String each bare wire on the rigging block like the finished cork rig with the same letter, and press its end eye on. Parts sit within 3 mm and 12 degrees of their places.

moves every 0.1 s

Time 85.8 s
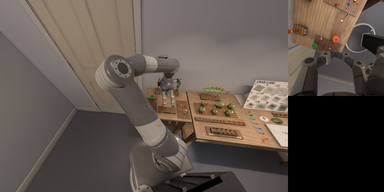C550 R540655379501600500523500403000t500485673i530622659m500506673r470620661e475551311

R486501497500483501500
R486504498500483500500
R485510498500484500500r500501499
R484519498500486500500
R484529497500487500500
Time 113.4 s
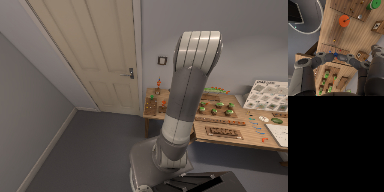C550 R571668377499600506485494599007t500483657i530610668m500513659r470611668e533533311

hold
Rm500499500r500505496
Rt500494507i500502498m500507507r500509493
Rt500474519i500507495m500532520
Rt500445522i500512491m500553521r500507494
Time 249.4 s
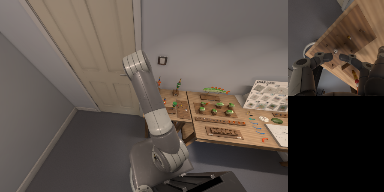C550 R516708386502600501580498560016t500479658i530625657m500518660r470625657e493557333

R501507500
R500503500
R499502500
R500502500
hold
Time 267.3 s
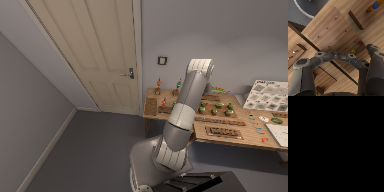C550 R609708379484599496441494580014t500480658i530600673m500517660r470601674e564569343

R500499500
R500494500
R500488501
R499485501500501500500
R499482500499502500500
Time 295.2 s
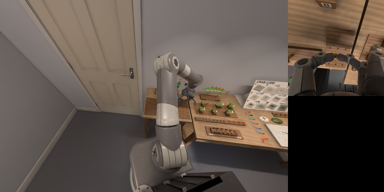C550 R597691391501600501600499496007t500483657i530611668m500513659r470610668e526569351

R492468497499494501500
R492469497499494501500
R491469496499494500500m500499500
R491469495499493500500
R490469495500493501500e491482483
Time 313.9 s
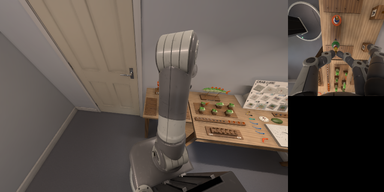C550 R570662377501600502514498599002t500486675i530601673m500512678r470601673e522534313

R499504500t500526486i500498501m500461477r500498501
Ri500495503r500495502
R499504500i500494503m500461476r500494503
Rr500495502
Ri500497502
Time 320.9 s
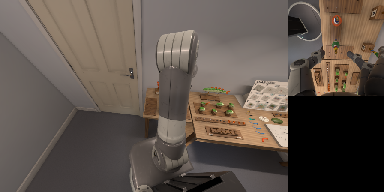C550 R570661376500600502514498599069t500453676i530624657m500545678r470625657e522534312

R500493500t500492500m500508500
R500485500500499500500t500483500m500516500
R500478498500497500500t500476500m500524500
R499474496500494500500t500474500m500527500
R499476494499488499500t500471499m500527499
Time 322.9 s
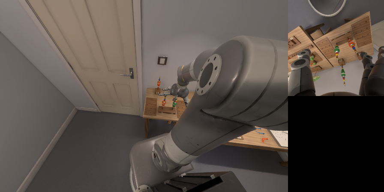C550 R560648357507599512418499557152t500407676i530624657m500591678r470625657e534524272

R492503486503483499500
R493503486502482499500e514503475
R493503487502482498500
R493503487502483499500
R494502489502487499500
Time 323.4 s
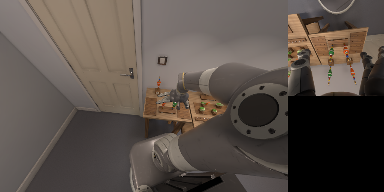C550 R556649350504598519404499526152t500407676i530624657m500591678r470625657e541525258

R496502492501491499500
R498501497501495500500
R499500499
hold
hold
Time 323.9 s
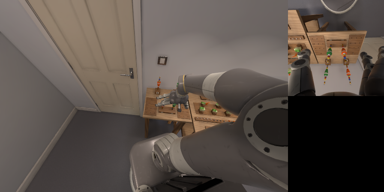C550 R555649349503598521402499520152t500407676i530624657m500591678r470625657e543526254

hold
hold
hold
hold
hold
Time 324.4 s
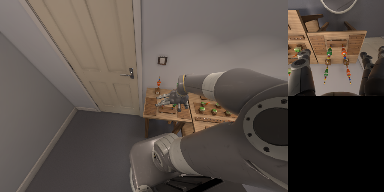C550 R555649349503598521402499520152t500407676i530624657m500591678r470625657e543526254

hold
hold
hold
hold
hold
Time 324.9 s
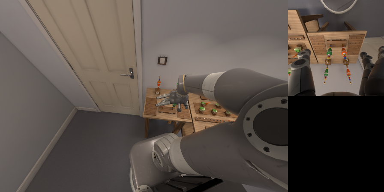C550 R555649349503598521402499520152t500407676i530624657m500591678r470625657e543526254

done
